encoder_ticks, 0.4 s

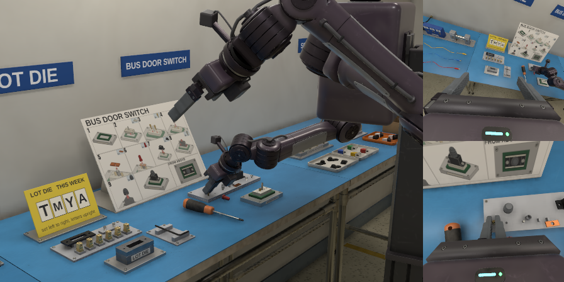R joints 14 17 -60 90 44 -65 -147, 511 -77 934, 61 -15 -77, -24 -97 0, 7. L joints 113 147 -67 132 -83 34 -99, 255 463 1328, 73 -23 -64, -16 -97 16, 110. Torso joints 918. Base. Camera -199 1287 1510, 44 -86 -26, -89 -46 0
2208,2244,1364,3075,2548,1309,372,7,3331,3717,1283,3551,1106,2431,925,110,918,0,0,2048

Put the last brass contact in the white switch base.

2215,2252,1358,3093,2558,1293,366,0,3331,3717,1283,3551,1106,2431,925,110,918,0,0,2048
